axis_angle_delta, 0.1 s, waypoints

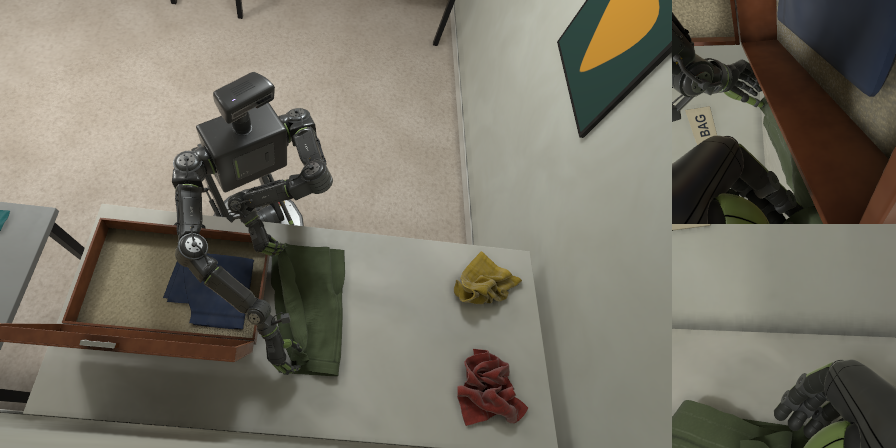R 778 -192 51, 43 54 -72, 78 -62 1, 42, tips 15 18 124, 21 75 125, 4 75 125, -13 75 122, -28 78 109. L 407 -68 95, 47 66 -59, -81 59 1, 0, tips 14 -36 125, 22 -52 126, 3 -51 125, -12 -47 122, -28 -49 109. Base. Camera 940 -310 1516, -33 30 -90, 52 85 10

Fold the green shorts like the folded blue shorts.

right position: -0.7 -0.2 2.5; rotation: -0.80 0.57 0.20 6.5; gripper: 4.3; thumb: 0.0 0.0 0.0; index: 0.0 0.1 0.0; middle: 0.0 0.0 0.0; ring: 0.0 0.0 0.0; little: 0.0 0.0 0.0
left position: 0.0 0.0 0.1; rotation: 0.71 -0.70 0.07 0.7; gripper: 0.0; thumb: 0.6 -3.9 -2.0; index: -0.3 2.2 -1.1; middle: 0.1 1.0 -0.6; ring: 0.0 0.0 0.0; little: 0.0 -0.1 0.0
base: 0.0 0.0 0.0
